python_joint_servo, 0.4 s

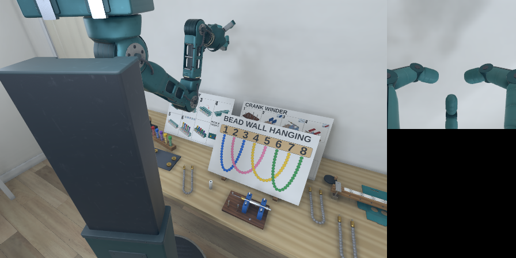R joints 29 42 128 -6 -109 -9, 576 -290 615, 86 -48 17, -7 22 97, 41, tips 0 -29 137, 25 14 136, -25 14 136. Torso joints 840. Base. Camera -426 -240 738, 83 10 -56, 10 -99 -3
arm.servo_j([0.510, 0.729, 2.234, -0.109, -1.910, -0.164])
arm.gripper.move(0.041)
arm.move_thumb(0.000, -0.029, 0.137)
arm.move_index(0.025, 0.014, 0.136)
arm.move_middle(-0.025, 0.014, 0.136)
torso.move(0.840)
base.move(0.000, 0.000, 0.000)

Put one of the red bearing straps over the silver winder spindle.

arm.servo_j([0.335, 0.739, 2.083, -0.264, -1.866, -0.546])
arm.move_thumb(0.000, -0.029, 0.136)
